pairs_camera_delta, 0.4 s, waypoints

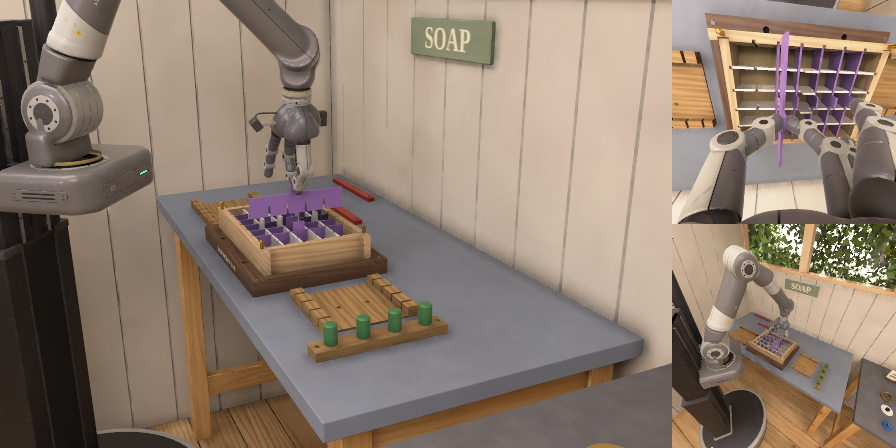R -85 -90 1523, -3 91 41, -40 -39 83, 0, tips 0 -12 176, 30 95 177, 0 10 178, -30 95 176. Base. Camera 575, -2 -95 -31

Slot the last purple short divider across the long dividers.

position x=+21 y=+37 z=-33 rotation rx=-0.4 ry=+0.2 rz=-0.1 thumb thumb_x=+0 thumb_y=+12 thumb_z=-5 index index_x=+0 index_y=+0 index_z=+0 middle middle_x=+0 middle_y=-20 middle_z=-10 ring ring_x=+0 ring_y=+0 ring_z=+0 | base forward=+0 left=+0 turn_left=+0.0
